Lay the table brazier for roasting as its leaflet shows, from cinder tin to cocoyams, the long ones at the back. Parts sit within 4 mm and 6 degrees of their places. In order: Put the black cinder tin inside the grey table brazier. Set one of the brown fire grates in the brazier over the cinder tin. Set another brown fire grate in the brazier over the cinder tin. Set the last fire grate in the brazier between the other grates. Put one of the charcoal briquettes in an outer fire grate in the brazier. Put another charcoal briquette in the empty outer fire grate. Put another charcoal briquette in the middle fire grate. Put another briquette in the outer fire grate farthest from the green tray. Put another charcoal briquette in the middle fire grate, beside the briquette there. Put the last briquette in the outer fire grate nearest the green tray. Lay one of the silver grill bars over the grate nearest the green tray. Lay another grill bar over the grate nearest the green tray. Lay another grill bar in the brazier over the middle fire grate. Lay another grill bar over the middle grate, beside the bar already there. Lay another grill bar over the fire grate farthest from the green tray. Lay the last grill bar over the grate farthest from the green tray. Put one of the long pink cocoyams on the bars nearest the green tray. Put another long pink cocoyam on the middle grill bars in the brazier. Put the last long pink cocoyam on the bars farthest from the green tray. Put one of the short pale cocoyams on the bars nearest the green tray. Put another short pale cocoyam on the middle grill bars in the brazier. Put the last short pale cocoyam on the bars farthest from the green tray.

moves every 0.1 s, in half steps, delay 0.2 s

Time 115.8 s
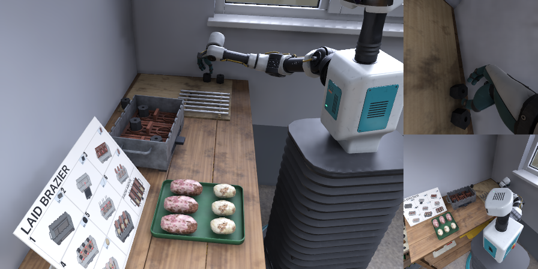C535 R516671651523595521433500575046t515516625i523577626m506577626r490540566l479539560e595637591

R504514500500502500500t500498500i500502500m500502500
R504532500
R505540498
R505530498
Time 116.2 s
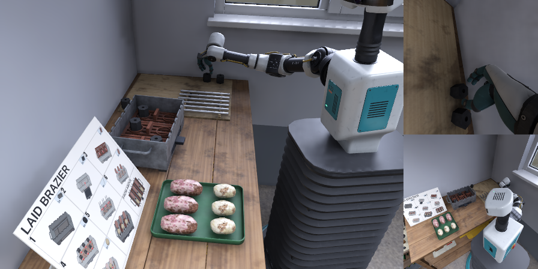C535 R516675651523595520434500575049t515515625i523579626m506579626r490540566l479539560e594639590

R503516497
R503504497
hold
hold
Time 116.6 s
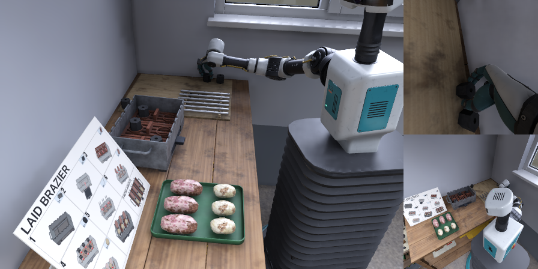C535 R516679651523595520434500575049t515515625i523579626m506579626r490540566l479539560e595641589

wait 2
Rt500506500i500495500m500495500
hold
Rt500506500i500495500m500495500
Rt500505500i500494500m500494500
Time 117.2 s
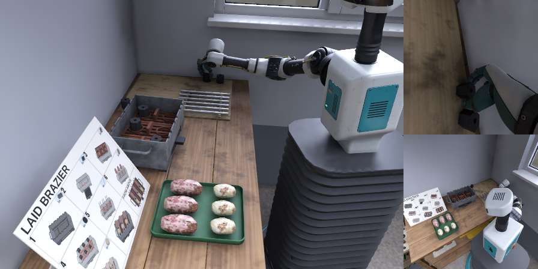C535 R516679651523595520434500575042t515519625i523575626m506575626r490540566l479539560e595641589

Rt500505500i500494500m500494500
Rt500501500i500499500m500499500
Rt500507498i500499499m500499499r500500499l500500499
Rt501511497i500497499m500497498r500500497l501500497
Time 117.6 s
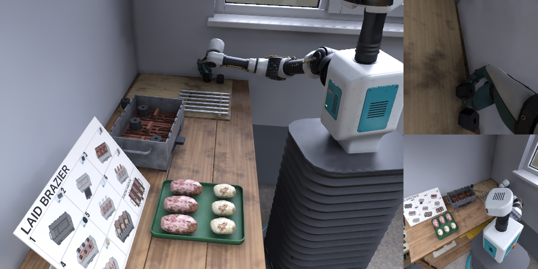C535 R516679651523595520434500575036t515520625i524571626m507572626r490540566l479539560e595641589

R503494497t501513497i499494499m500494498
R503482497t501511498r500500497l501501497
R501468494i499493499r500500497l501500497
R494456473l500500498
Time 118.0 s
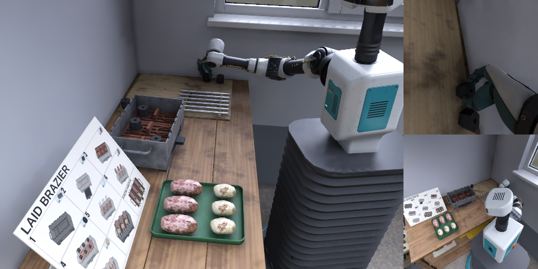C535 R516678651523595520434500575035t515523624i523572626m507572625r490540563l479539557e595641589

R484452445r500500497l500500498
R473450416500498500500
R465452395r500500497l500501498
R462454387500498500500
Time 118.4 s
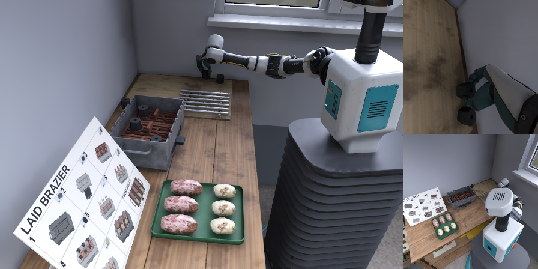C535 R513670643523595521434500575035t515522624i523572626m507572625r491540560l479539554e594640589

R461458385500498500500
R461458385m499494498r499501498l500501499
R461460385498498499500
R462458386498496499500
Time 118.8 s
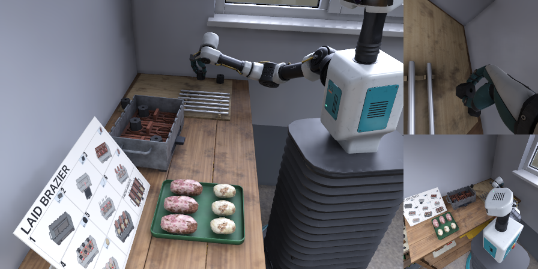C535 R504662619523595521433500574035t515522624i523572626m506572625r490541557l479541552e584648579

R461458385t501512498r500501499l500501499
R462460387500496500500
R462460386
R462458386500496500500r500502499
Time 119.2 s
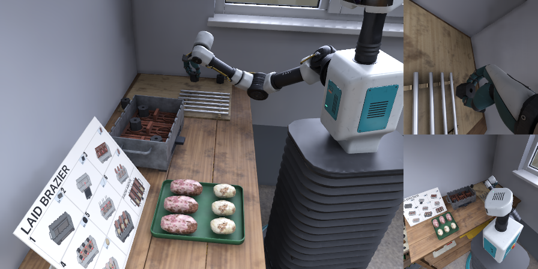C535 R497656600522595521431500573035t515522624i523572626m506572625r490542556l478542551e569654562

R462456386501496498500
R462456386501494498500
R465456385500492500500
R468456384500490500500
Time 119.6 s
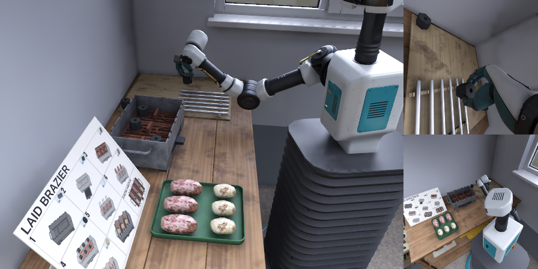C535 R490648579522595522429500571035t515522624i523572626m506572625r490543556l478542551e556652541

R470462384500490500500
R471472381500490500500
R473486377500490500500
R473498377500492500500
